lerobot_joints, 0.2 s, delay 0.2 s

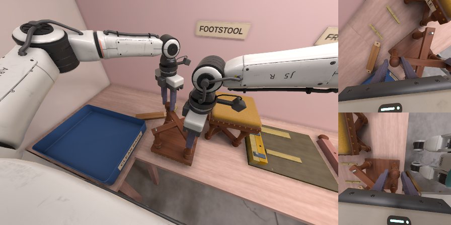R joints 112 8 -107 99 -70 74 1, 386 21 939, 0 0 -100, -99 11 0, 47. L joints 104 29 -106 79 104 -84 16, 537 168 938, 0 0 -100, -53 -85 0, 47. Torso joints 342. Base. Camera 146 27 1312, 66 23 -72, 33 -94 0
{"right_j1.pos": 111.8, "right_j2.pos": 7.9, "right_j3.pos": -107.4, "right_j4.pos": 98.7, "right_j5.pos": -69.9, "right_j6.pos": 73.7, "right_j7.pos": 0.7, "right_grip.pos": 37, "left_j1.pos": 103.8, "left_j2.pos": 29.2, "left_j3.pos": -106.2, "left_j4.pos": 79.5, "left_j5.pos": 103.7, "left_j6.pos": -83.5, "left_j7.pos": 16.1, "left_grip.pos": 37, "t1.pos": 341.9, "forward.pos": 0.0, "left.pos": 0.0, "turn_left.pos": 0.0}

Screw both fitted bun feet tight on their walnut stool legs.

{"right_j1.pos": 107.5, "right_j2.pos": 9.0, "right_j3.pos": -103.1, "right_j4.pos": 99.0, "right_j5.pos": -74.3, "right_j6.pos": 77.7, "right_j7.pos": -48.5, "right_grip.pos": 37, "left_j1.pos": 106.2, "left_j2.pos": 28.6, "left_j3.pos": -110.3, "left_j4.pos": 79.6, "left_j5.pos": 106.6, "left_j6.pos": -81.0, "left_j7.pos": 66.4, "left_grip.pos": 37, "t1.pos": 342.9, "forward.pos": 0.2, "left.pos": -0.1, "turn_left.pos": 0.0}
